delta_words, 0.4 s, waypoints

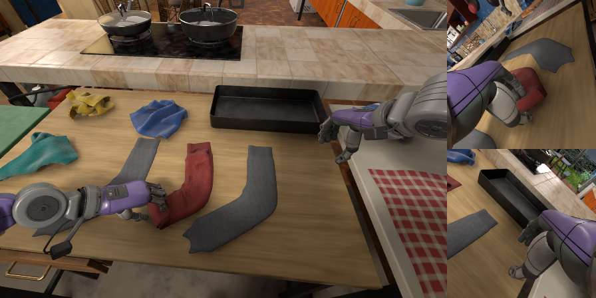R 260 352 312, 0 100 0, -19 0 98, 50, tips 15 15 124, 21 79 125, 4 80 125, -13 80 122. L -182 484 212, 20 97 11, -85 23 -47, 32, tips 15 -23 125, 21 -71 125, 4 -70 126, -13 -71 122. Base. Head 0 49. Camera 1305, 0 75 66, 100 0 0

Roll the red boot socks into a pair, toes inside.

R right 0 tipaway 0 close 1t500500500i500500500m500500500r500500500 L right 4 down 1 away 2 tipaway 2 tipright 3 close 24t500487500i500511500m500510500r500512500 E500500
